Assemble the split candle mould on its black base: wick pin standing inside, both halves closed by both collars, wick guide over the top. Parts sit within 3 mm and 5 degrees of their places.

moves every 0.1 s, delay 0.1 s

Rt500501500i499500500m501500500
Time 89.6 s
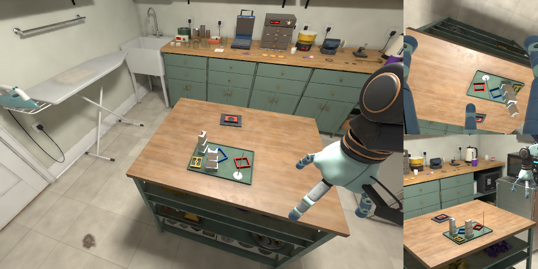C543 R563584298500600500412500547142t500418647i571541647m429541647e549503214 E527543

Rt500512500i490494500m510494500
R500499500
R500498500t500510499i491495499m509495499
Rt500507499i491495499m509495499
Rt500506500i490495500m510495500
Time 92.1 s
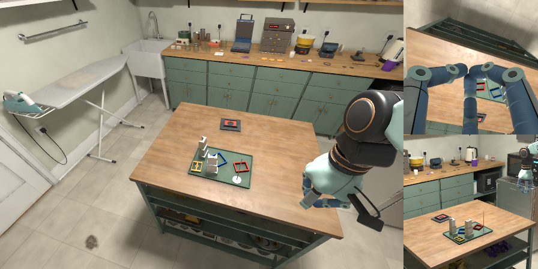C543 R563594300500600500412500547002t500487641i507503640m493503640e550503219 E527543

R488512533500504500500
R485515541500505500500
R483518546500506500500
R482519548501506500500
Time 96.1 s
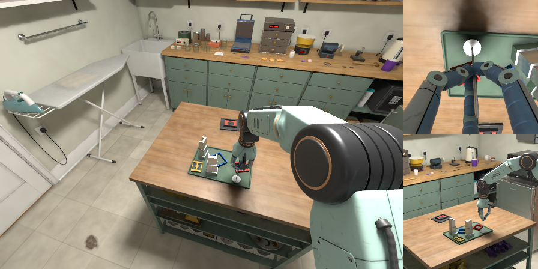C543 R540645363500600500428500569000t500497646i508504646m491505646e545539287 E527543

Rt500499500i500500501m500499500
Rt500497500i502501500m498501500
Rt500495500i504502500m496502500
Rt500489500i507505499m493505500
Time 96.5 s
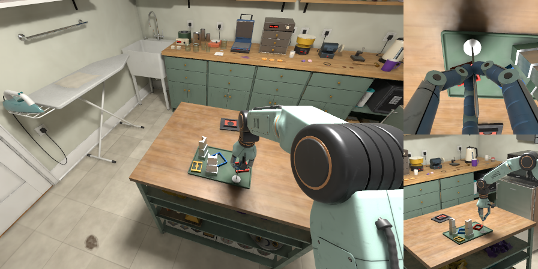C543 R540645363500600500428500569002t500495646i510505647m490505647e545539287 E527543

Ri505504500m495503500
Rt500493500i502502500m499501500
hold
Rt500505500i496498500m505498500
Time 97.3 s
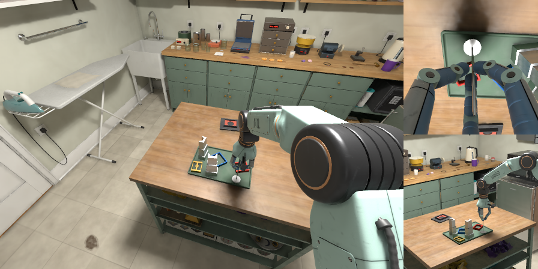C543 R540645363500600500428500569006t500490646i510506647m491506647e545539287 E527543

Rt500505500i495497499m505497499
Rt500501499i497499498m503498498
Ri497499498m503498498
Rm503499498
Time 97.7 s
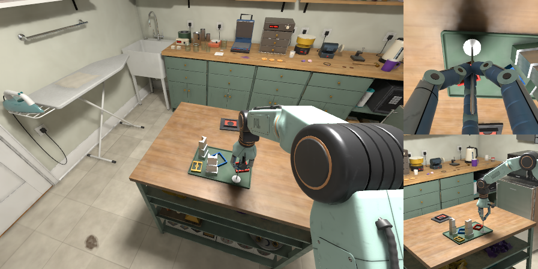C543 R540645363500600500428500569001t500493646i509504647m492504647e545539287 E527543

hold
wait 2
R500492500
R500485500
R500481500
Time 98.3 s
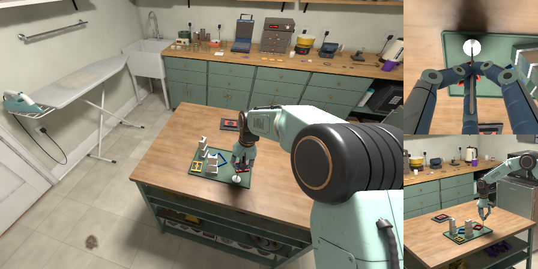C543 R540644363500600500428500569001t500492646i509504647m492503647e545539286 E527543

R500483500
R500489501
hold
R500500500
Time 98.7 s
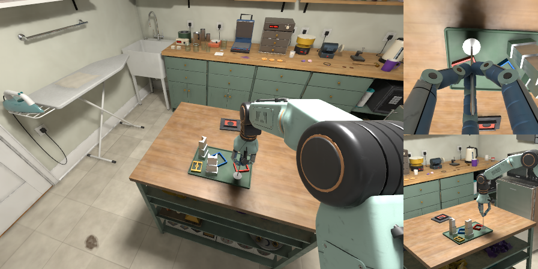C543 R540637363500600501428500569001t500492646i509504647m492503647e545536285 E527543

Rm503500498
hold
R502498500
R505497500499501500500m503499499
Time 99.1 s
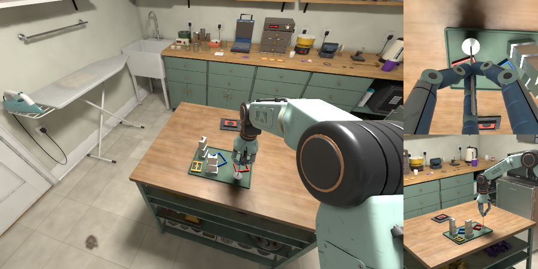C543 R540637363500600500428500569001t500493646i509504647m492504647e545536285 E527543

R511494501500502500500
R518491502500504500500
R526486502500505500500
R533482502500506500500
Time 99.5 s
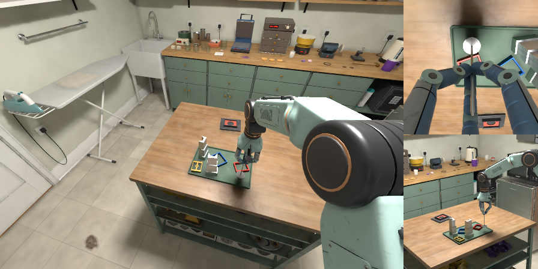C543 R545635363500600500430500572001t500493646i509504647m492504647e547536284 E527543

R539478503500508500500
R544476503500509500500
R546475504500509500500
R548474504500509500500
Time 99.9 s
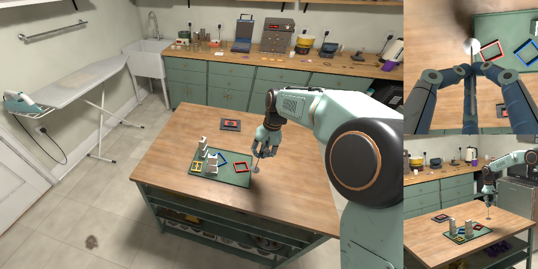C543 R561626364500600500439500579001t500493646i509504647m492504647e554534282 E527543

R547474504500509500500
R545475503500509500500
R541478503500508499500
R536481503500507499500
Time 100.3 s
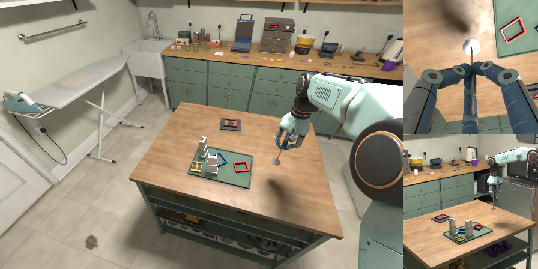C543 R582614365499600500450499587001t500493646i509504647m492504647e563536282 E527543

R528485502499506500500
R521489502500505500500
R514493501
R508496500500501499500
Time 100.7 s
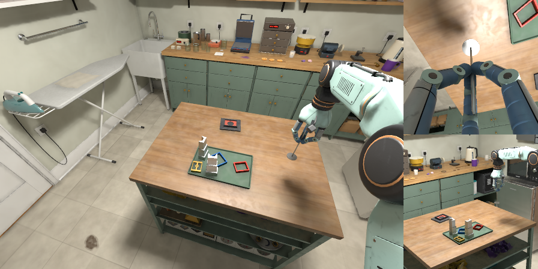C543 R594608366500600500458500591001t500493646i509504647m492504647e569539283 E527543

hold
hold
R500499501
hold
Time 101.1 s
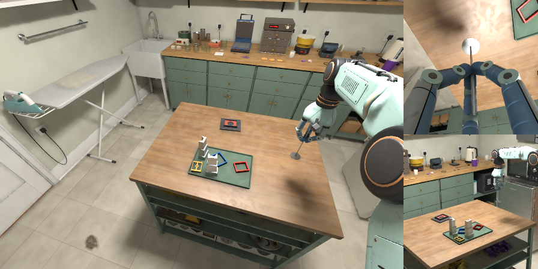C543 R597607366500600500459500591001t500493646i509504647m492504647e570540284 E527543

R500500500
E502501
E518508
E548521
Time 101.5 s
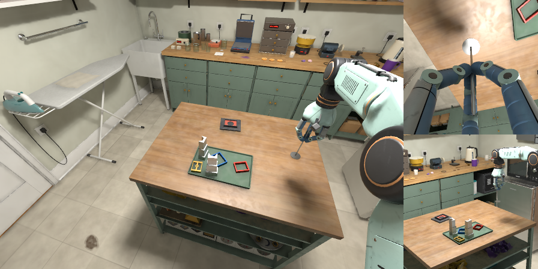C543 R597606366500600500459500591001t500493646i509504647m492504647e570540284 E528543

E581536
E605547
E613550
E600545
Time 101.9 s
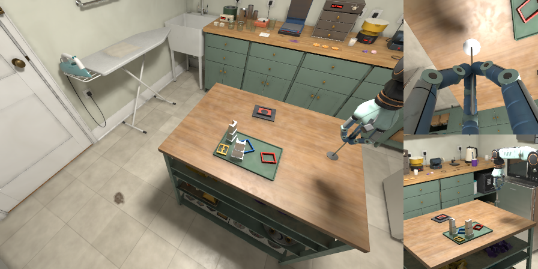C550 R630604336500600500486500599001t500493646i509504647m492504647e581538264 E544550

E571532
hold
hold
hold
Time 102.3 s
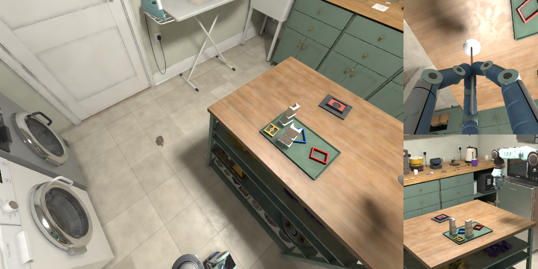C559 R657602286500600500521500598001t500493646i509504647m492504647e587535236 E564560

hold
hold
hold
hold
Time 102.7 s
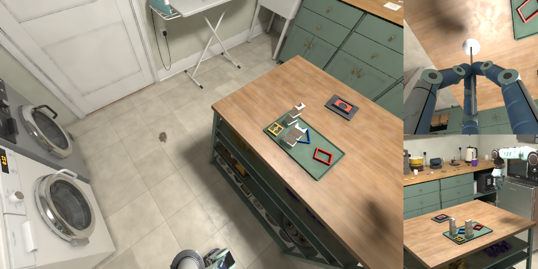C560 R658602284500600500523500597001t500493646i509504647m492504647e587535234 E565560

hold
B500502499
B499503499
B498505499
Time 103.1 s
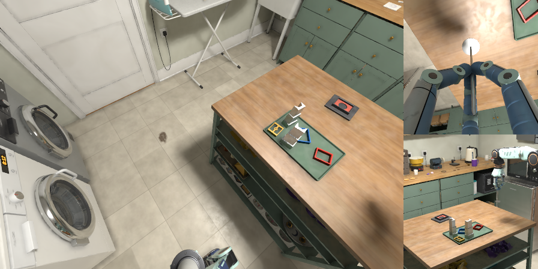C560 R658602284500600500523500597001t500493646i509504647m492504647e586535235 E565560

B498506498
B498508497
B498509496
B497511496
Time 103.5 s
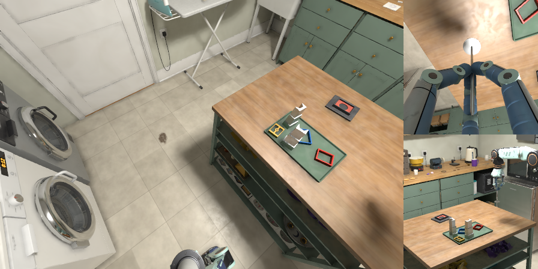C560 R658602284500600500523500597001t500493646i509504647m492504647e587535235 E565560

B497512496
B496514495
B496516494
B496517494
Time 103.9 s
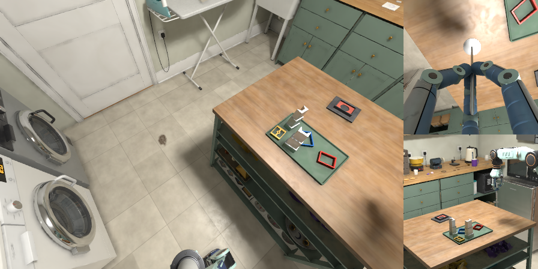C560 R658602284500600500523500597001t500493646i509504647m492504647e587535235 E565560

B495518494
B495519493
B495521492
B494522492
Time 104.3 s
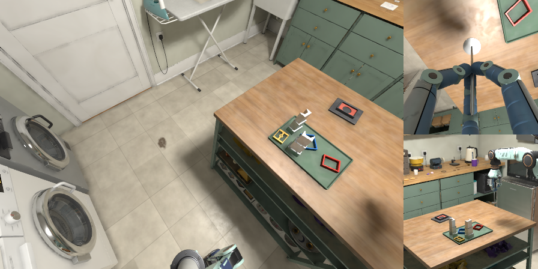C560 R658602284500600500523500597001t500493646i509504647m492504647e587535235 E565560

B493524492
B494525492
B494526491
B493527490
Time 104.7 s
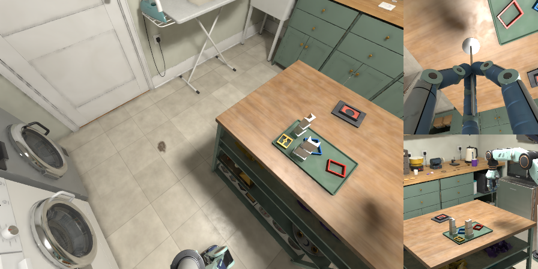C560 R658602284500600500523500597001t500493646i509504647m492504647e587535235 E565560

B492529490
B492530489
B492531489
B492532489
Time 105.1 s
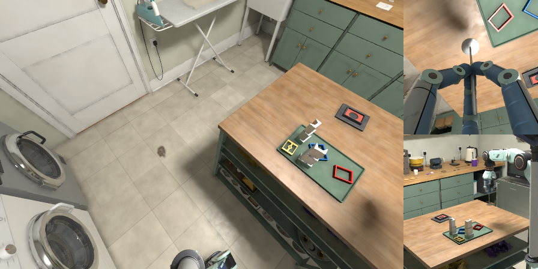C560 R658602284500600500523500597001t500493646i509504647m492504647e587535235 E565560

B492533489
B491533488
B491534487
B491535487
